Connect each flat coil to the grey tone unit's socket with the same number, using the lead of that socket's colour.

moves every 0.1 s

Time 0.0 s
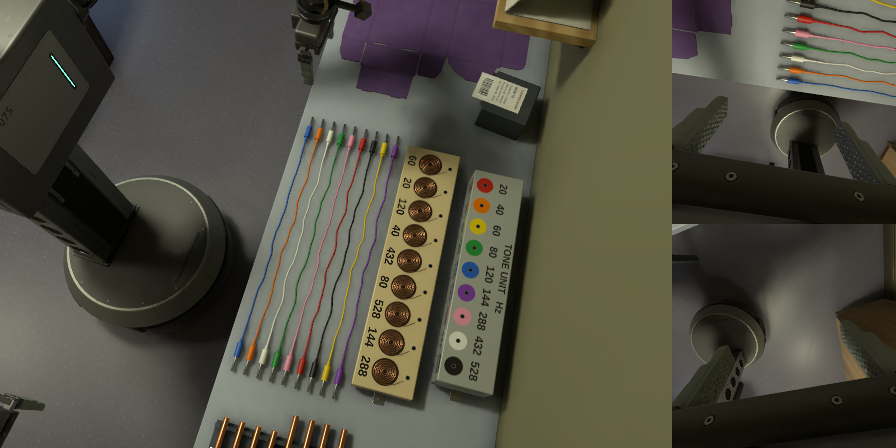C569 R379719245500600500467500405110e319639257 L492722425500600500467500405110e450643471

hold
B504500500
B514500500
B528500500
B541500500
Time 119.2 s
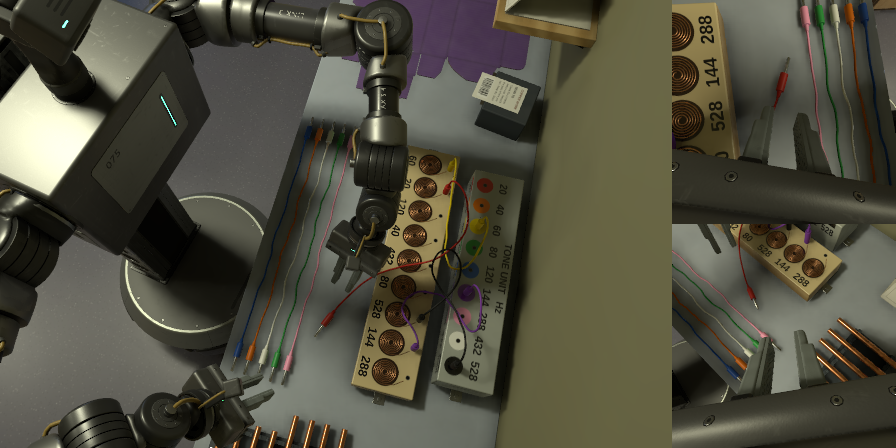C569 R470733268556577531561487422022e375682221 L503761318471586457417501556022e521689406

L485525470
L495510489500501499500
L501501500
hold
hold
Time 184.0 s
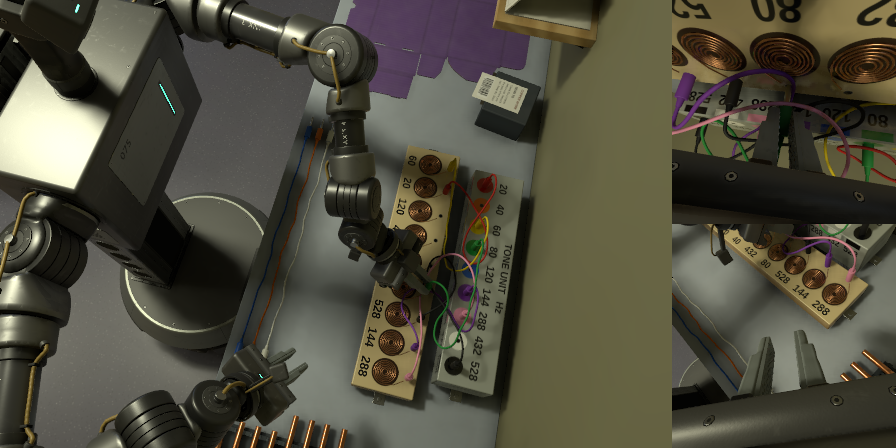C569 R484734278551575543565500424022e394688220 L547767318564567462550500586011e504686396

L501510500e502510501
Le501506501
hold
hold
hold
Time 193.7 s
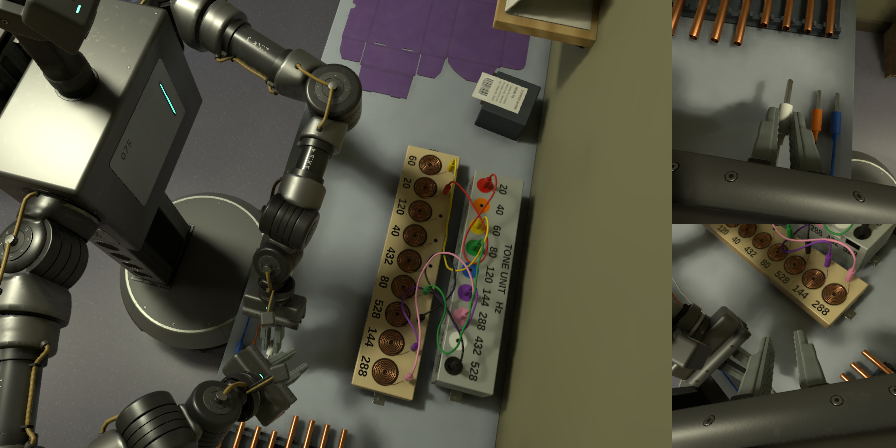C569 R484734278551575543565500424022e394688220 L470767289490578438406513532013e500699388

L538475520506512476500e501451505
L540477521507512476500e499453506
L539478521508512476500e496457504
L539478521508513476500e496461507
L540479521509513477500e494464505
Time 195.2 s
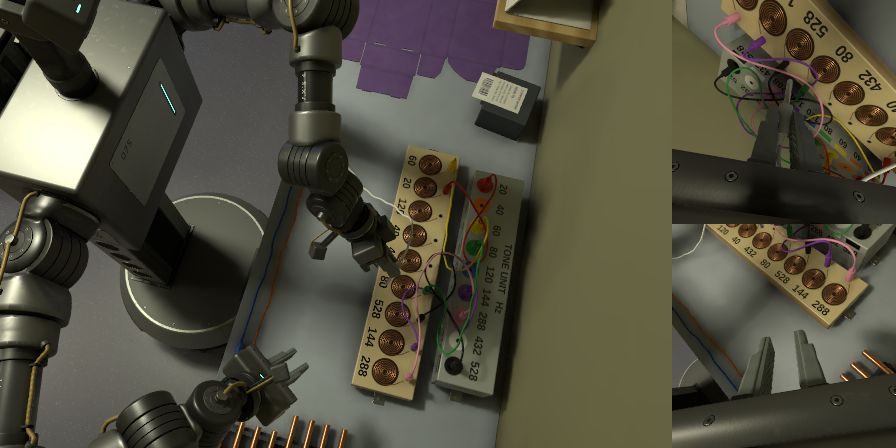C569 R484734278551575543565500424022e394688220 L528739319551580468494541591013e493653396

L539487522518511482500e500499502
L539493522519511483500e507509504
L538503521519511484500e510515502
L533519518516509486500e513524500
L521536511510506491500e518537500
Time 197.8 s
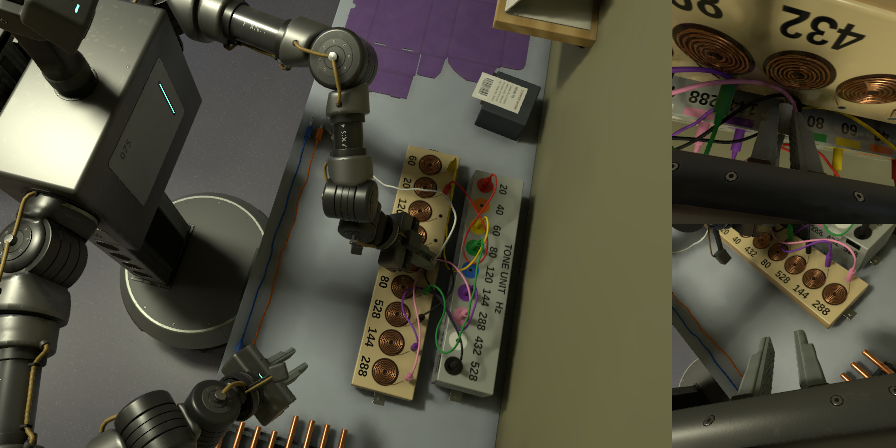C569 R484734278551575543565500424022e394688220 L551770332572566480526500597013e504687396

L500521500
L501521500
hold
hold
hold
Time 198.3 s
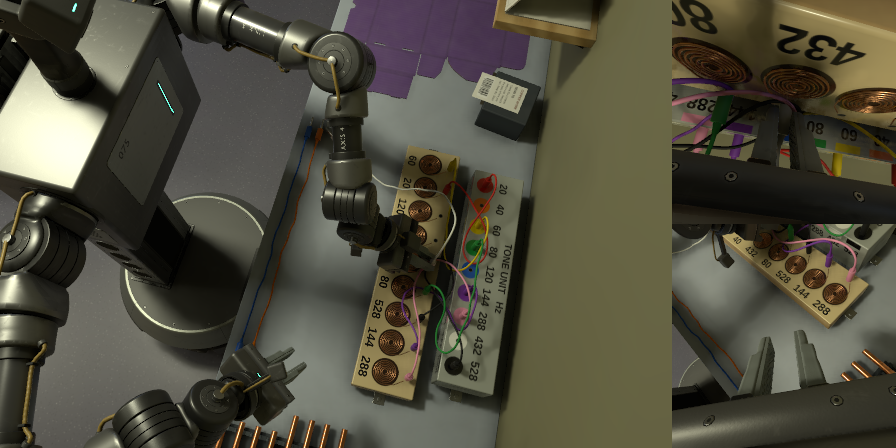C569 R483734279551575543565500424022e394688220 L551772332573565480526500597013e504689396

L500508501
L500502501
L500500500
L500500501501500501500
hold
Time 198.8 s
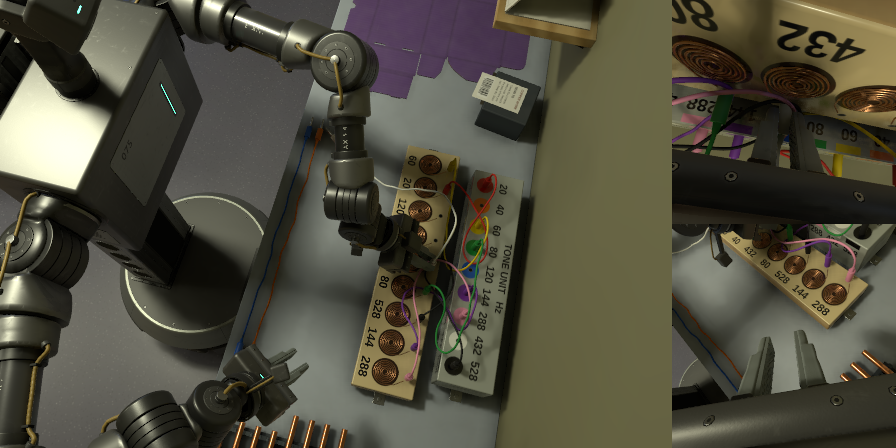C569 R484734278551575543565500424022e394689220 L551772332572566480526500597013e504688396

hold
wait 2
L500495501
L500492501
L500494501
L500498501
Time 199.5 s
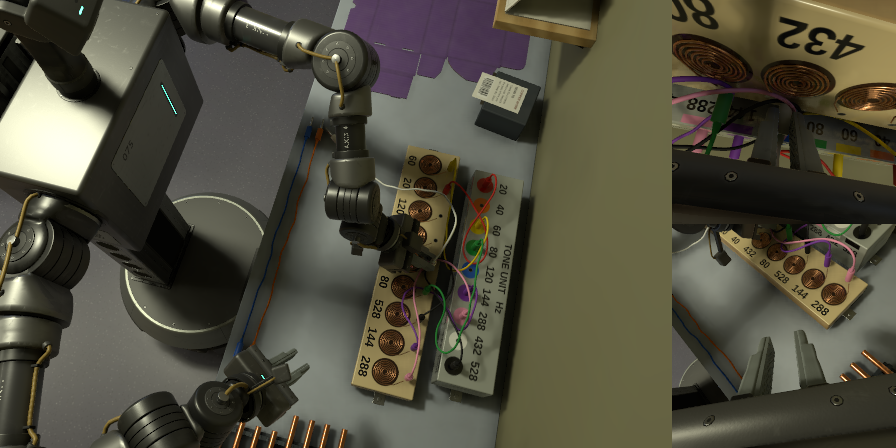C569 R484735278551575543565500424022e394689220 L551772332571567481526500597013e504688396

L500499501
hold
L500499500500500500500
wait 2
L500494501
L500491501
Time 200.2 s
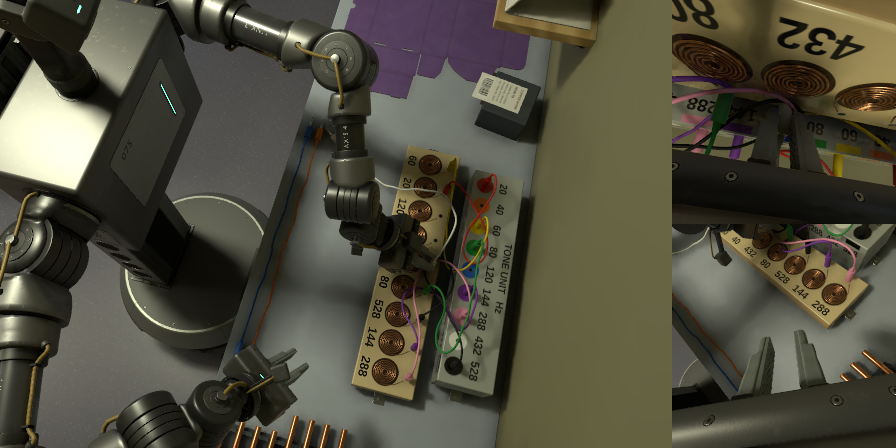C569 R484734278551575543565500424022e394688220 L551772332571567481526500596013e505688396

L500494501
L500498501
L500499501
hold
hold
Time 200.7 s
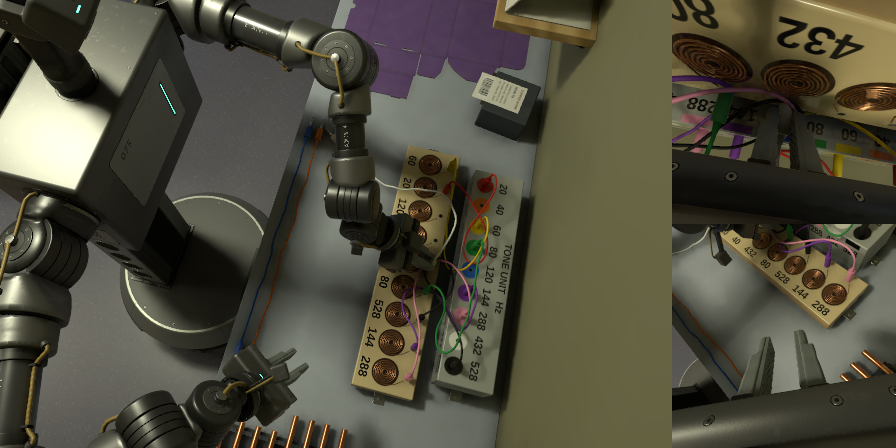C569 R484734278551575543565500424022e394688220 L551772332571567481526500596013e505688397

L500494500
L500490500
L500494500
L500499501
L500500501
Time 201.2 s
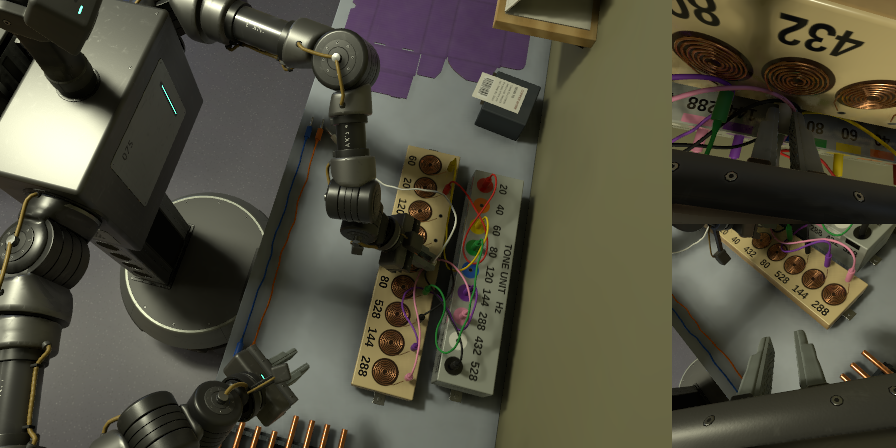C569 R484734278551575543565500424022e394688220 L551771332571568481526500596013e505688397

hold
hold
hold
hold
L500500500500500499510
hold
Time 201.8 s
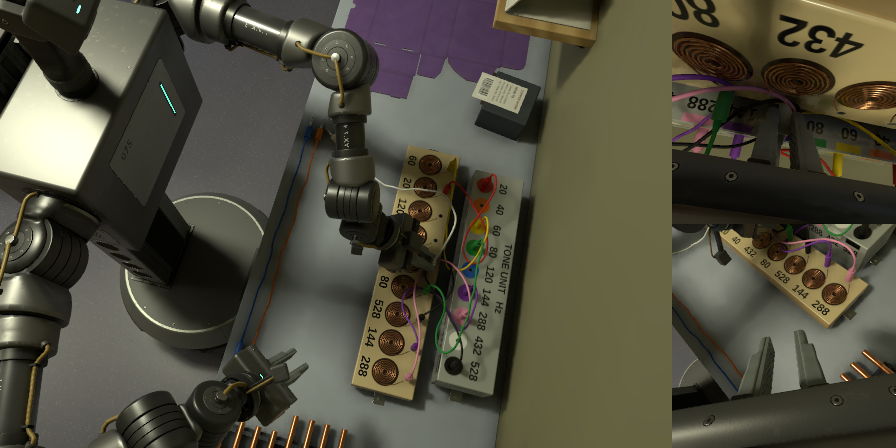C569 R484734278551575543565500424022e394688220 L551771332571567481526500596013e505688397

hold
hold
hold
hold
L500500500500504500500
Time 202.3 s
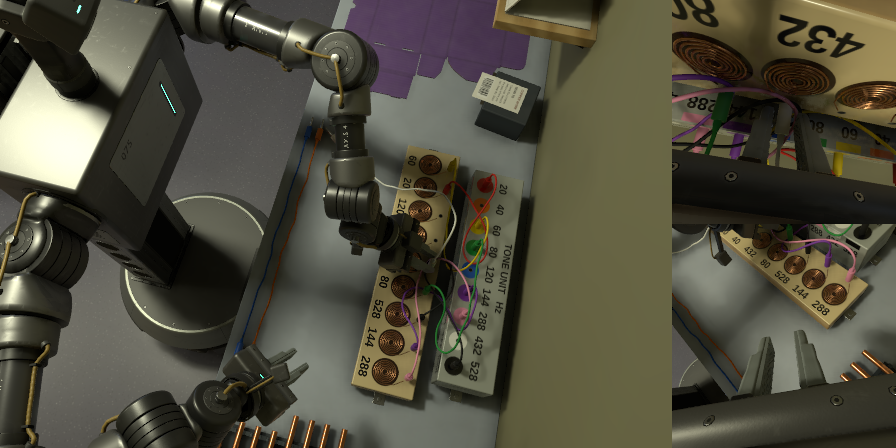C569 R484734278551575543565500424022e394688220 L551771332572567480527500596023e505688396

L500499500500511500500
L502498500500516500500
L507499497500518500500
L508502495500515500500e509502523
L506508496500509500500e507511514
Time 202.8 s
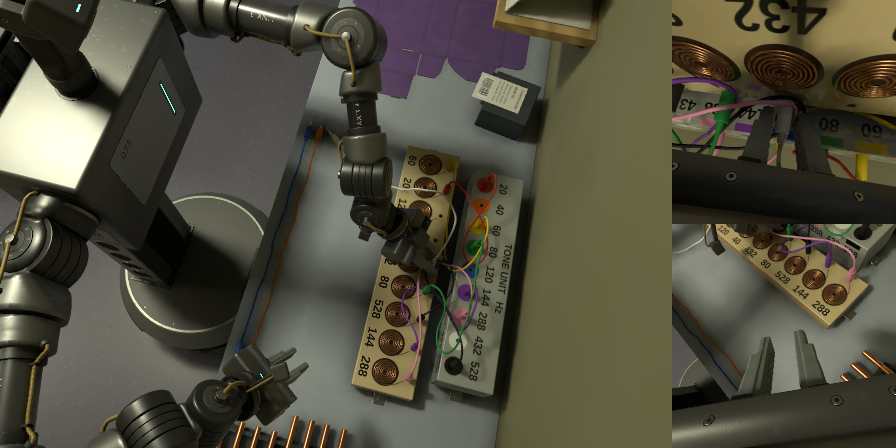C569 R484734279551575543565500424022e394688220 L553771331566567465548499588023e509686406

L499510500e504511510
L492507504
L487502507500500500497
L486498508500500501496
L491495506500500501490
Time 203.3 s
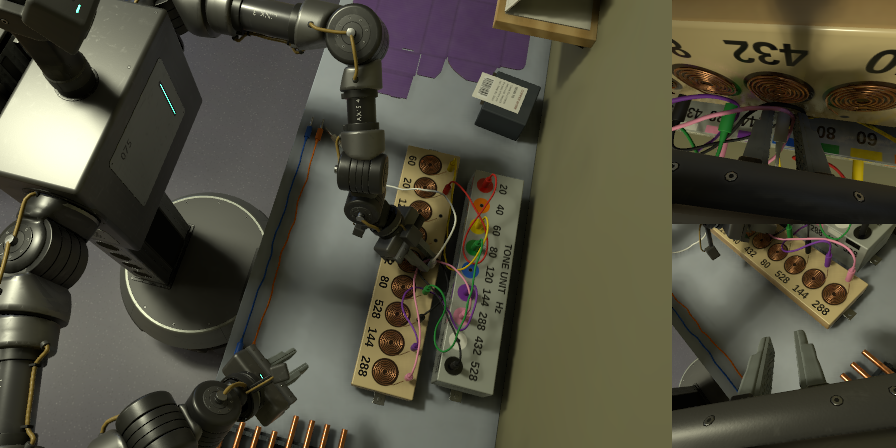C569 R484734278551575543565500424022e394688220 L549773333564567463551500586015e510688410

L497491502500500501510
L502491499500500500509
L506495496
L507499496
L504502498
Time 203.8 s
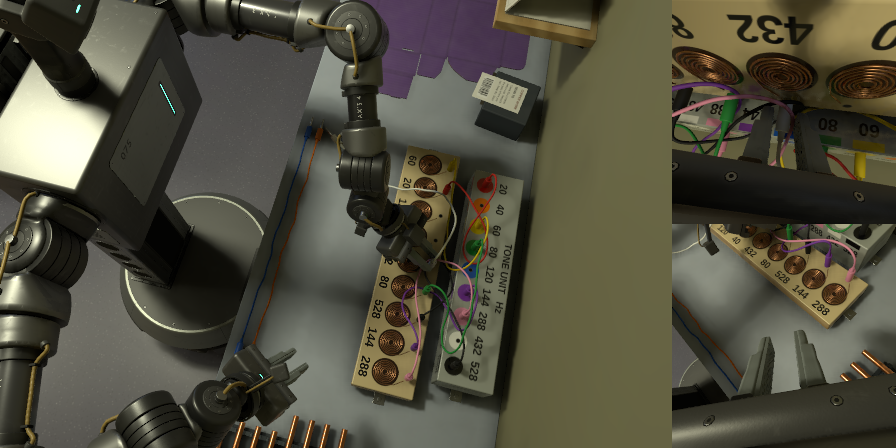C569 R484734278551575543565500424022e394688220 L551771332564567463551500586022e510687410

hold
hold
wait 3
L500500500500500500478
hold
hold
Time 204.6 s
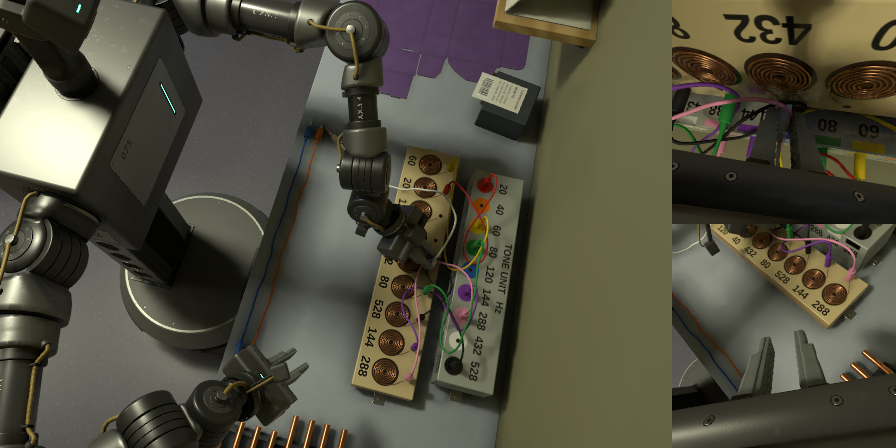C569 R484734278551575543565500424022e394688220 L551771333564567463550500586014e510687410

hold
hold
hold
hold
hold
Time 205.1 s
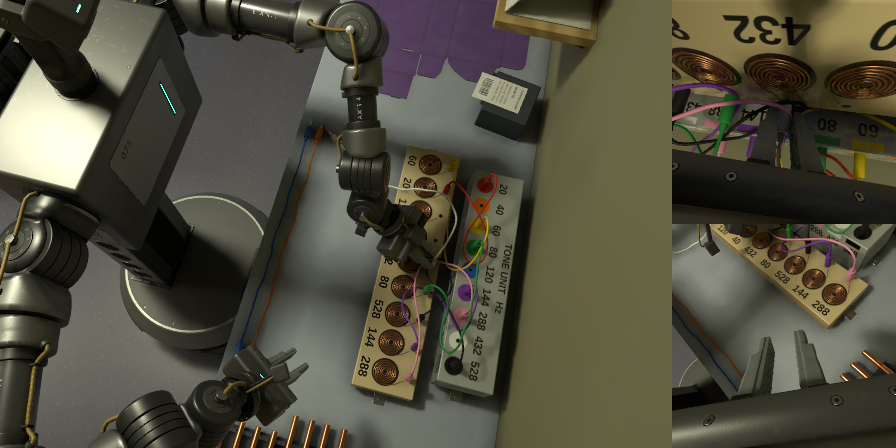C569 R484734278551575543565500424022e394688220 L551771333565567463550499586013e510687410

hold
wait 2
L500509498
L500516498499500501500
L500517498
hold
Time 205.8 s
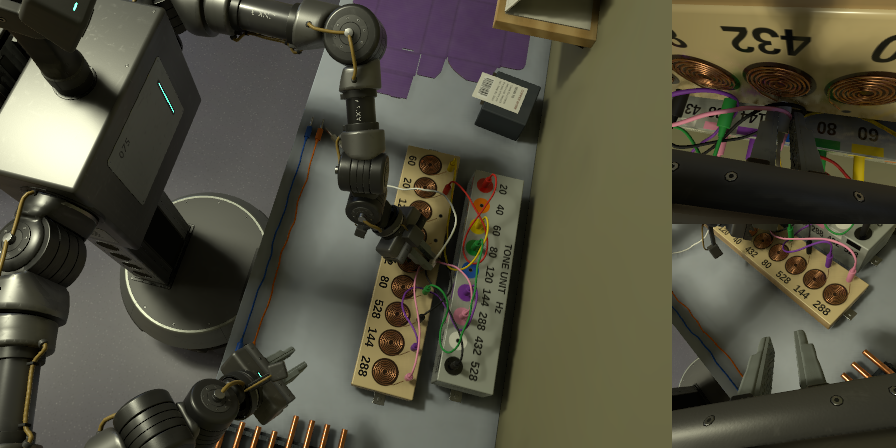C569 R483734279551575543565500424022e394688220 L551772333566566463550499587013e510689409

hold
hold
R502501499 L501515498
L501517498
hold
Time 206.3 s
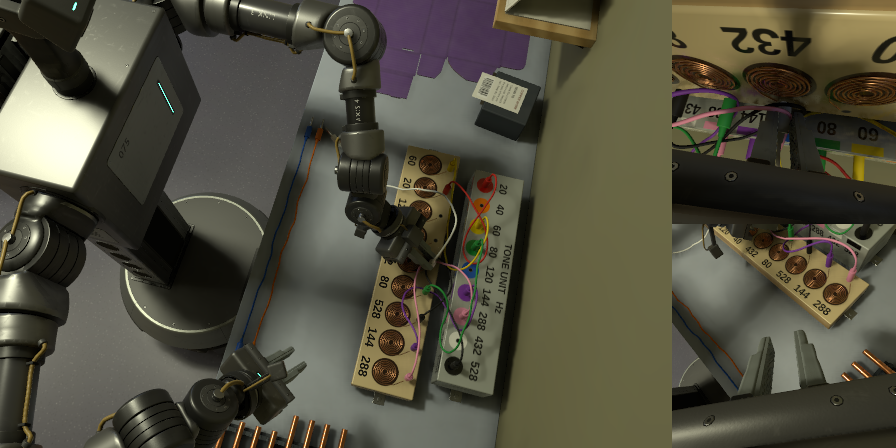C569 R483734279551575543565500424022e394688220 L551772333566565463550499587013e510689409

L501516498
L500509498
L500501498
L500500498
L500499498499500501500
